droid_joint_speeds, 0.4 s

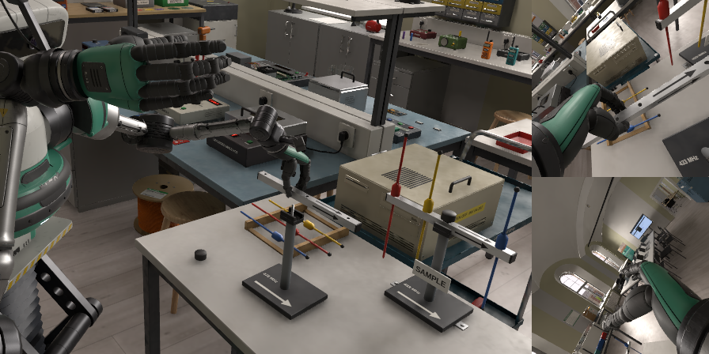R joints 62 39 -7 137 25 -85 123, 441 -198 681, 76 63 15, 62 -77 10, 96, tips 15 -12 123, 21 106 124, 4 106 125, -13 107 122, -28 104 102. L joints 34 55 -19 102 28 -96 67, 515 430 205, 2 -3 -100, -61 -80 1, 14, tips 15 -30 124, 23 -59 126, 7 -59 125, -10 -42 56, -22 -42 51. Torso joints 330. Base. Camera 631 -828 822, -14 90 -42, 98 18 7

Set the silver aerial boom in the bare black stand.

[0.00, 0.00, 0.00, 0.00, 0.00, 0.00, 0.00, 0.00, 0.000, 0.000, 0.000, 0.000, 0.000, 0.000, 0.000, 0.000, 0.000, 0.000, 0.000, 0.000, 0.000, 0.000, 0.000, 0.46, -0.24, -0.25, 0.30, -0.04, -0.65, 0.19, 1.00, 0.000, 0.000, 0.000, 0.000, 0.000, 0.000, 0.000, 0.000, 0.000, 0.000, 0.000, 0.000, 0.000, 0.000, 0.000, 0.000, 0.000, 0.000, 0.000]
